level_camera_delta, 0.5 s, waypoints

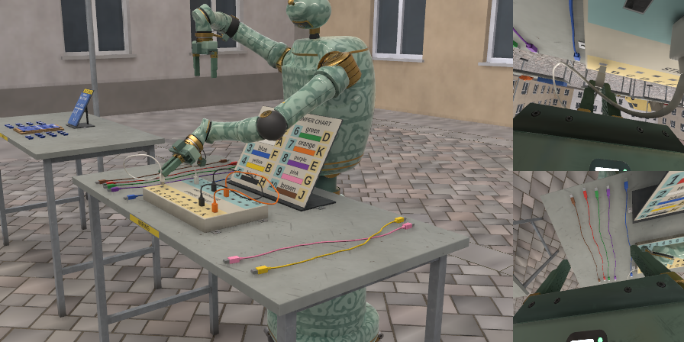R -195 161 2173, 0 100 0, 60 0 -80, 110. L -307 453 1808, -66 56 -49, 59 -1 -81, 14. Base. Camera 1395, 0 24 97, 100 1 0

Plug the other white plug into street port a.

R500500500 L499502496505503504486 B500500500
